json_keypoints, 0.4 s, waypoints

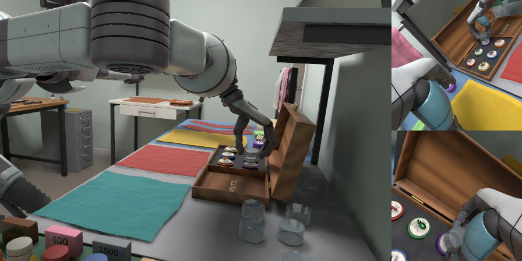R 802 -7 857, 0 0 -100, 99 -16 0, 42, tips 21 25 153, 30 87 154, 6 87 154. L 679 375 967, 0 0 -100, -77 64 0, 119, tips 22 14 152, 30 -130 154, 6 -130 154. Camera 648 -844 1096, -3 98 -22, 100 5 6
{"right": {"points": [802.2, -6.1, 976.7, 771.8, -1.5, 856.6, 833.1, -11.6, 856.8], "thumb": [21.3, 24.7, 153.3], "index": [30.0, 87.0, 154.3], "middle": [6.0, 87.4, 154.2]}, "left": {"points": [678.4, 375.1, 1086.6, 625.4, 420.1, 966.6, 732.0, 330.9, 966.6], "thumb": [21.6, 13.5, 151.9], "index": [29.9, -129.7, 153.6], "middle": [5.8, -130.2, 154.5]}}

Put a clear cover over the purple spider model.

{"right": {"points": [802.6, -4.6, 974.1, 779.7, -1.0, 854.0, 826.7, -8.7, 854.3], "thumb": [22.2, 34.0, 152.0], "index": [29.5, 80.8, 153.0], "middle": [6.3, 84.9, 153.4]}, "left": {"points": [678.0, 375.3, 1086.6, 625.0, 420.2, 966.5, 731.6, 331.1, 966.6]}}
